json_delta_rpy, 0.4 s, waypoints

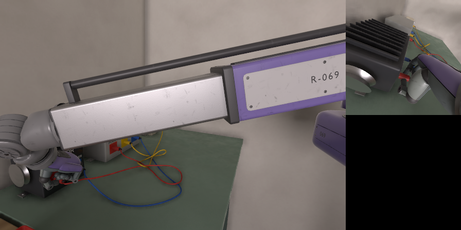R 794 -1 33, 28 -12 -95, -37 -93 1, 0, tips 15 37 103, 19 60 104, 7 33 70, -8 29 64, -17 31 57. Base. Camera 424 432 348, 14 -96 -22, -99 -15 3

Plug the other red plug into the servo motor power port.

{"arm": {"position": {"x": 12.7, "y": -1.6, "z": -0.8}, "rotation": {"roll": 0.3, "pitch": -0.1, "yaw": -3.0}, "grip": 0.01, "thumb": {"thumb_x": 6.8, "thumb_y": 25.2, "thumb_z": -19.2}, "index": {"index_x": 7.0, "index_y": -26.7, "index_z": -24.9}, "middle": {"middle_x": 0.0, "middle_y": 0.2, "middle_z": -0.2}, "ring": {"ring_x": -0.3, "ring_y": 0.3, "ring_z": -1.5}, "little": {"little_x": 0.8, "little_y": -0.3, "little_z": 1.3}}, "base": {"forward": 0.3, "left": 0.0, "turn_left": 0.0}}
